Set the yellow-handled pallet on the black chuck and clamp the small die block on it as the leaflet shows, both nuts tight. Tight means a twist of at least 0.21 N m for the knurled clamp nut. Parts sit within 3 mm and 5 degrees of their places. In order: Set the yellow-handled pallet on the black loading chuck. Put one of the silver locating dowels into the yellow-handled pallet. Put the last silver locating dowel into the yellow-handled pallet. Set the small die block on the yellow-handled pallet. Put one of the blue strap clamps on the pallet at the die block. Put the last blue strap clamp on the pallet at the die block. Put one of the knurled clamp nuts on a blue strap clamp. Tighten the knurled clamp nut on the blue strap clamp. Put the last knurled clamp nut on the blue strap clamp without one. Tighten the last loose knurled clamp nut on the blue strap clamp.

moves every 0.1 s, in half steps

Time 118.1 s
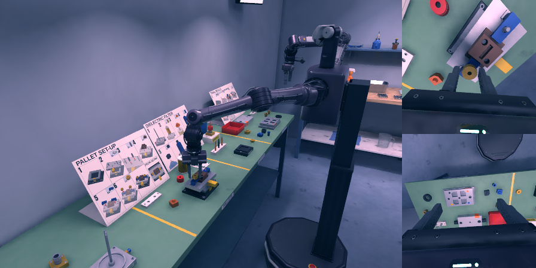C523 R652599710500600500448500415110e723528686 L490667512501600500600499507037e561573512

L504496501500442502500
L504498499500416502500
L504498499502396500500
L502498500502388500500
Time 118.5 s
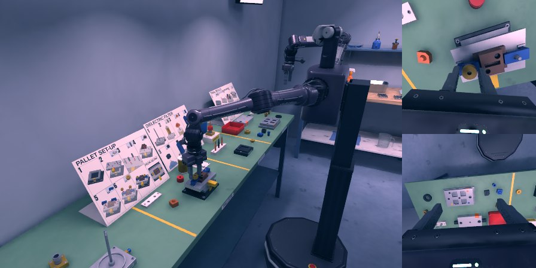C523 R652599710500600500448500415110e723528686 L490667512500600500572500569037e562575511

L502498500500388500500
L504498501500390500500
L504498501500390500500
L504496499500388500500
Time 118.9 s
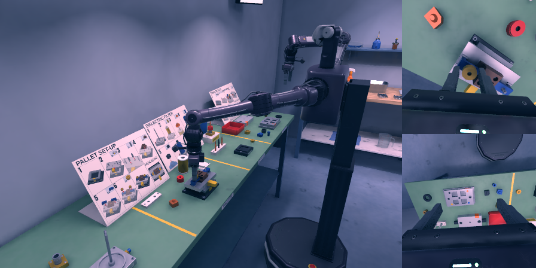C523 R652599710500600500448500415110e723528686 L490667512500600500495500600037e562578511

L504496501500388500500
L504498499500388500500
L504498501500388500500
L504498501500388500500e496502507
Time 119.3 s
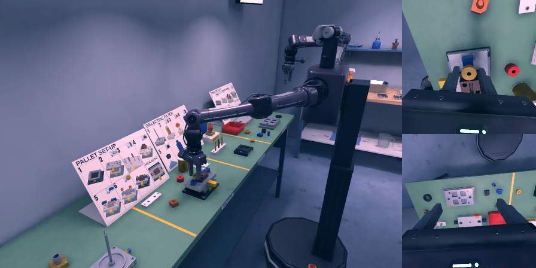C523 R652599710500600500448500415110e723528686 L490667512500600500420500560037e562580511

L504498501500390500500
L503496503500390500500e498500508
L504498501500388500500
L502496500500388500500e498500508
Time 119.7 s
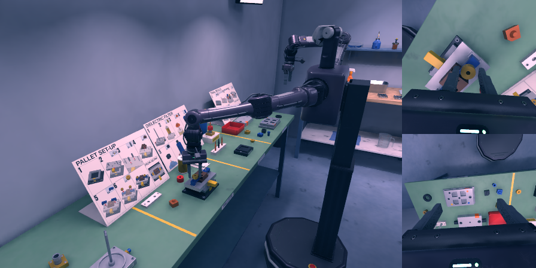C523 R652599710500600500448500415110e723528686 L490667512500600500402500479037e562580511

Re495496503 L504498499500388500500
L504496501500388500500
L506498500500388500500
L506500500500388500500e497504503
